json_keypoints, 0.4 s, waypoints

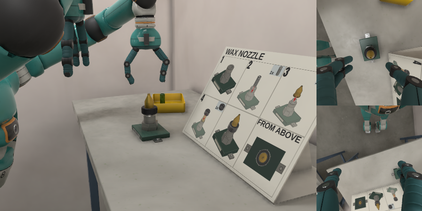R 361 -89 259, 0 0 -100, 0 100 0, 126, tips 0 -75 146, 12 74 147, -12 74 147. L 523 155 180, 0 1 -100, 100 2 0, 76, tips 0 47 146, 12 -46 147, -12 -47 147. Base. Camera 491 -750 342, 7 96 -27, 100 -8 -2
{"right": {"points": [361.3, -89.2, 379.0, 361.3, -162.1, 258.9, 361.5, -16.0, 259.0], "thumb": [0.0, -74.9, 145.6], "index": [11.5, 73.6, 146.7], "middle": [-11.5, 73.6, 146.7]}, "left": {"points": [523.1, 153.9, 300.0, 571.3, 155.6, 180.1, 475.1, 153.5, 180.0], "thumb": [0.0, 47.1, 145.5], "index": [11.5, -45.9, 146.8], "middle": [-11.5, -46.7, 146.7]}, "base": [0.0, 0.0, 0.000]}

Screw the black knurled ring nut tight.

{"right": {"points": [361.3, -89.1, 379.0, 361.2, -162.0, 258.9, 361.5, -15.9, 259.1]}, "left": {"points": [486.2, 156.2, 318.4, 533.4, 165.0, 198.3, 438.3, 149.0, 198.5], "thumb": [0.0, 47.4, 145.4], "index": [11.5, -46.3, 146.8], "middle": [-11.5, -45.9, 146.7]}, "base": [-0.1, 0.0, 0.000]}
